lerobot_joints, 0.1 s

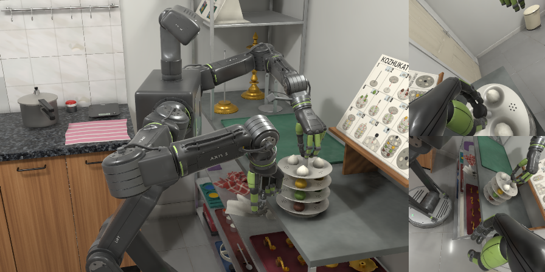R joints 74 100 -61 122 118 -85 -50, 278 -379 223, -7 -22 -97, 26 94 -23, 18, tips 15 31 124, 23 63 126, 6 63 125, -10 40 66, -21 39 60. L joints 105 32 -101 108 91 -45 16, 445 -13 208, 1 -3 -100, -45 89 -3, 24, tips 15 -24 125, 24 -63 126, 6 -64 125, -10 -42 56, -22 -42 51. Torso joints 455. Base. Camera 238 -1361 800, -8 92 -37, 100 8 -1
{"right_j1.pos": 73.9, "right_j2.pos": 100.1, "right_j3.pos": -60.6, "right_j4.pos": 122.0, "right_j5.pos": 118.2, "right_j6.pos": -85.0, "right_j7.pos": -50.2, "right_grip.pos": 18, "right_thumb_x.pos": 15.0, "right_thumb_y.pos": 30.6, "right_thumb_z.pos": 124.4, "right_index_x.pos": 23.3, "right_index_y.pos": 63.4, "right_index_z.pos": 125.7, "right_middle_x.pos": 6.1, "right_middle_y.pos": 63.1, "right_middle_z.pos": 125.3, "right_ring_x.pos": -10.1, "right_ring_y.pos": 40.4, "right_ring_z.pos": 66.0, "right_little_x.pos": -21.1, "right_little_y.pos": 39.0, "right_little_z.pos": 59.7, "left_j1.pos": 104.9, "left_j2.pos": 31.6, "left_j3.pos": -101.2, "left_j4.pos": 108.1, "left_j5.pos": 91.4, "left_j6.pos": -45.4, "left_j7.pos": 16.0, "left_grip.pos": 25, "left_thumb_x.pos": 15.2, "left_thumb_y.pos": -24.3, "left_thumb_z.pos": 124.5, "left_index_x.pos": 24.3, "left_index_y.pos": -62.7, "left_index_z.pos": 125.8, "left_middle_x.pos": 5.5, "left_middle_y.pos": -63.9, "left_middle_z.pos": 125.4, "left_ring_x.pos": -10.0, "left_ring_y.pos": -41.8, "left_ring_z.pos": 56.3, "left_little_x.pos": -21.9, "left_little_y.pos": -41.9, "left_little_z.pos": 50.9, "t1.pos": 455.3, "forward.pos": 0.0, "left.pos": 0.0, "turn_left.pos": 0.0}

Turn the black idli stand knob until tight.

{"right_j1.pos": 73.9, "right_j2.pos": 100.0, "right_j3.pos": -60.6, "right_j4.pos": 121.9, "right_j5.pos": 118.2, "right_j6.pos": -85.0, "right_j7.pos": -50.2, "right_grip.pos": 18, "right_thumb_x.pos": 14.9, "right_thumb_y.pos": 31.5, "right_thumb_z.pos": 124.4, "right_index_x.pos": 23.3, "right_index_y.pos": 63.4, "right_index_z.pos": 125.7, "right_middle_x.pos": 6.0, "right_middle_y.pos": 62.8, "right_middle_z.pos": 125.1, "right_ring_x.pos": -10.2, "right_ring_y.pos": 40.7, "right_ring_z.pos": 65.9, "right_little_x.pos": -20.8, "right_little_y.pos": 39.0, "right_little_z.pos": 59.6, "left_j1.pos": 95.6, "left_j2.pos": 30.7, "left_j3.pos": -90.7, "left_j4.pos": 99.4, "left_j5.pos": 106.4, "left_j6.pos": -53.9, "left_j7.pos": -17.2, "left_grip.pos": 10, "left_thumb_x.pos": 16.7, "left_thumb_y.pos": -38.8, "left_thumb_z.pos": 121.2, "left_index_x.pos": 23.0, "left_index_y.pos": -55.7, "left_index_z.pos": 123.8, "left_middle_x.pos": 5.6, "left_middle_y.pos": -59.2, "left_middle_z.pos": 123.9, "left_ring_x.pos": -10.1, "left_ring_y.pos": -43.7, "left_ring_z.pos": 55.4, "left_little_x.pos": -21.3, "left_little_y.pos": -41.3, "left_little_z.pos": 51.2, "t1.pos": 455.1, "forward.pos": 0.0, "left.pos": -0.2, "turn_left.pos": 0.0}
